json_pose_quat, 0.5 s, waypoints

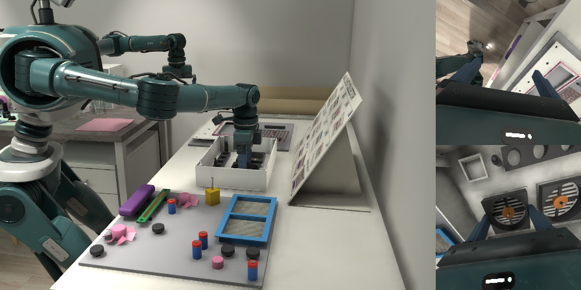R 550 -172 29, 0 0 -100, 35 94 0, 79. L 389 356 133, 0 -1 -100, 100 -3 0, 110. Base. Camera 345 -1228 462, 12 94 -32, 99 -13 -2
{"right": {"position": [0.550, -0.172, 0.029], "rotation": [0.002, -0.178, -0.984, 0.000], "gripper": 0.079}, "left": {"position": [0.389, 0.356, 0.133], "rotation": [0.003, 0.717, 0.697, -0.001], "gripper": 0.110}, "base": [0.000, 0.000, 0.000]}

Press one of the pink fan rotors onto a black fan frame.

{"right": {"position": [0.550, -0.172, 0.033], "gripper": 0.094}}
